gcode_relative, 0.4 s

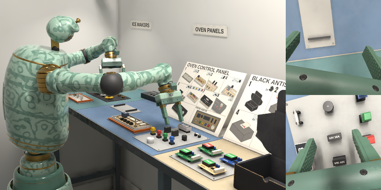R 615 -349 74, 17 -38 -91, -92 -39 -1, 63. L 405 191 152, 3 -41 -91, -100 -7 0, 110. Base. Camera 228 -1875 556, 16 96 -23, 99 -16 0

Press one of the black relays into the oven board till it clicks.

T1 G91 G1 X1.5 Y-1.6 Z-9.3 A0.0 B0.0 C0.0 S45.6
